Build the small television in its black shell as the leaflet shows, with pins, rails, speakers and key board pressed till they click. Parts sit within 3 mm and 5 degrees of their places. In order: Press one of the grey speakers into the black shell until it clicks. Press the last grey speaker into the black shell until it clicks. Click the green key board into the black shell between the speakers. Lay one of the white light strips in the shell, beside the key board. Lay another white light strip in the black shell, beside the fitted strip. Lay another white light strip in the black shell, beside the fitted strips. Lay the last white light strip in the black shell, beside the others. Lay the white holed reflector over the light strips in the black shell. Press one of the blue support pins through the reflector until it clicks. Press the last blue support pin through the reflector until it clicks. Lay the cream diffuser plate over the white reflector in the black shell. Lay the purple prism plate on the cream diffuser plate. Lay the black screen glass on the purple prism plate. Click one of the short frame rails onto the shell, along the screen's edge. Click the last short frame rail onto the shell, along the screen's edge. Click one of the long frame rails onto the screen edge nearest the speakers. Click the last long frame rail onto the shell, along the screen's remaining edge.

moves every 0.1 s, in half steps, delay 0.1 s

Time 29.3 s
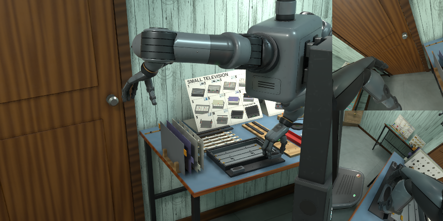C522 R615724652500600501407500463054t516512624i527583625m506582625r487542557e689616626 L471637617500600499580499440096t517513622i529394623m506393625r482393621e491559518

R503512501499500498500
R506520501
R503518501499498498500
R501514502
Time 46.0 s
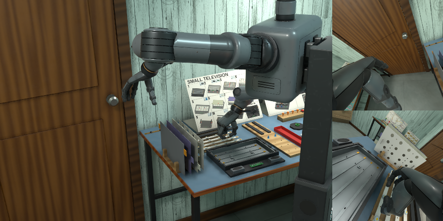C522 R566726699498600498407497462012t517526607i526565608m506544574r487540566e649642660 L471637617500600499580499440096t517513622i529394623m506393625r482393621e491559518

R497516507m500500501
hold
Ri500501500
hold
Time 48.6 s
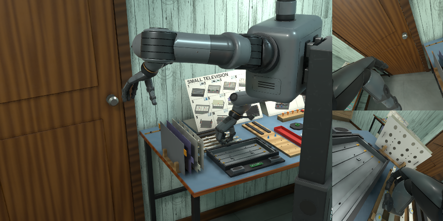C522 R564733699497600499408497462001t517532607i525556609m506544573r487540565e645643661 L471637617500600499580499440096t517513622i529394623m506393625r482393621e491559518

Rt501506498i500494497m500500497r500500497
R500498500m500500497r500500497
R500494500m500500497r500500497
R501488497
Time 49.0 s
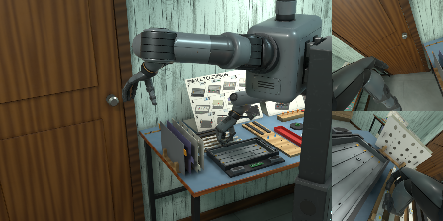C522 R564732699497600499408497462001t517532607i525556609m506544569r487540561e645643661 L471637617500600499580499440096t517513622i529394623m506393625r482393621e491559518

R511476484m500500497r500500497
R522466467
R536468444
R547476425m500500497r500501498
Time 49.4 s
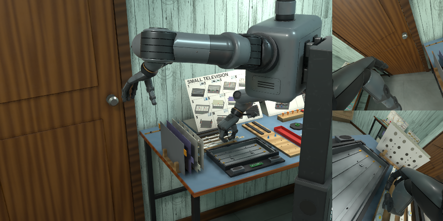C522 R569726692497600500408497462001t517532607i525556610m506544566r487540558e654642656 L471637617500600499580499440096t517513622i529394623m506393625r482393621e491559518

R554488417498500501500
R554496417
R554502417m500501499r500502499e553480434
R554508417
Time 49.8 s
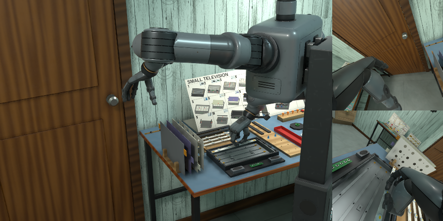C522 R581725675497600499408497462001t517532607i525556610m506544564r487542557e668638643 L471637617500600499580499440096t517513622i529394623m506393625r482393621e491559518

R548516422
R543522433
R531526455
R517526475
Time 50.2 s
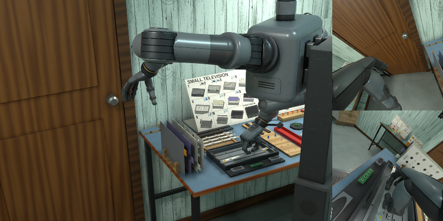C522 R589728661497600499408497462002t517532607i525556610m506545563r486543556e674634635 L471637617500600499580499440096t517513622i529394623m506393625r482393621e491559518

R506516491
hold
R500500500
R500500500500502500500
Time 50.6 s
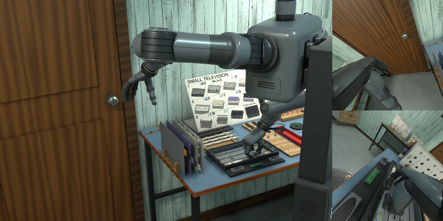C522 R591731660497600499408497462002t517532607i525556610m506545563r486543556e674634633 L471637617500600499580499440096t517513622i529394623m506393625r482393621e491559518

hold
hold
R503506501498500501500
R507514503499502503500
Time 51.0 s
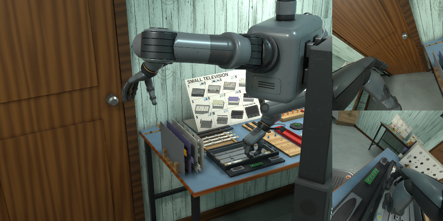C522 R591732659496600499407496463002t517532607i525556610m506545563r486543556e674634633 L471637617500600499580499440096t517513622i529394623m506393625r482393621e491559518

R507514503
R503512501
hold
hold
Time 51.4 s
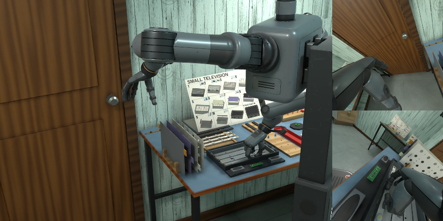C522 R592734660495600499407495464002t517532607i525556610m506545563r486543556e674634633 L471637617500600499580499440096t517513622i529394623m506393625r482393621e491559518

hold
Rt501504499i500495497
Rt500501499i500498499
Rt500499500i500501500
Rt500498500i500502500
Rt500498500i500503500
Rt500497500i500503500
Rt500494501i501507500m500500502r500499502
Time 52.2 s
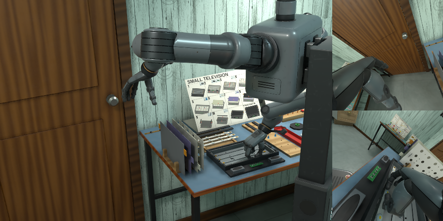C522 R592734660496600499407495463004t517531607i525558609m506545563r486543556e674634633 L471637617500600499580499440096t517513622i529394623m506393625r482393621e491559518

Rt500492501i501509500m500499506r500499505
Rm500498507r500499505
Rt500494501m500499507r500499505
R502502499m500500505r500499505
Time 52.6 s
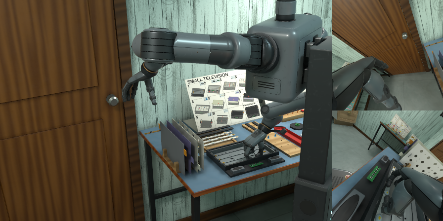C522 R591734660496600499407496464014t517525607i526566609m506544569r487542560e674634633 L471637617500600499580499440096t517513622i529394623m506393625r482393621e491559518

Rt501496501m500501504r500499504
R501498502r500499503
R496480509
R488462522
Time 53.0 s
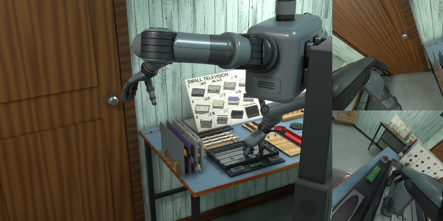C522 R591733660496600499407496463018t517521608i526567609m506544574r487540566e674634634 L471637617500600499580499440096t517513622i529394623m506393625r482393621e491559518

R472458546t500503500e492506521
R458466569t500505500e474518542
R448474580499498498500e462522557
R447484585
